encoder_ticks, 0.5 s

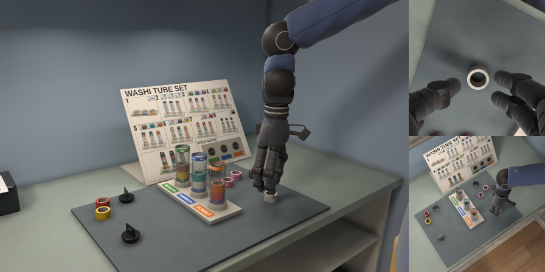R joints 93 38 -122 100 -60 -3 31, 739 -250 60, 0 0 -100, -50 87 0, 41, tips 0 -32 176, 15 31 178, -15 31 178. Torso joints 845. Base. Camera 80 304 442, 84 -45 -29, -47 -88 1
3107,2481,661,3187,1366,2016,2398,41,0,-32,176,15,31,178,-15,31,178,845,0,0,2048

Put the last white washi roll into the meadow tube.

3106,2483,662,3188,1367,2014,2397,41,0,-32,176,15,31,178,-15,31,178,845,0,0,2048
